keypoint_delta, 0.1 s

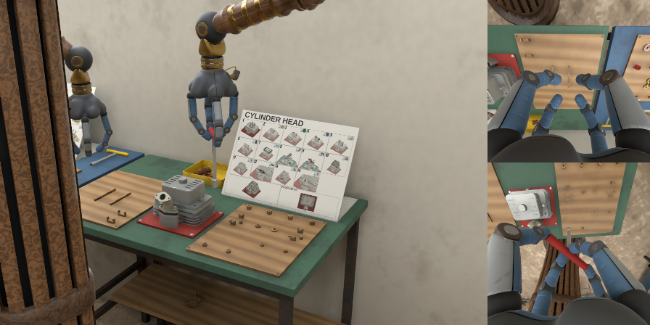R -82 492 1473, 0 100 -2, 20 -2 -98, 103, tips 0 -61 178, 14 0 178, 0 61 178, -13 0 178. L -495 618 1710, 0 100 0, -96 0 -28, 46, tips 0 33 179, 33 0 179, 0 -33 179, -33 0 179. Base. Camera 807, 0 36 93, 100 0 0

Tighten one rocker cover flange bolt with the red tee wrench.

R477501559480498482519502525t499530491i466500474m501459486r534500475 L500500500496501499504501501t500500500i501500500m500500500r500500500 B500500500
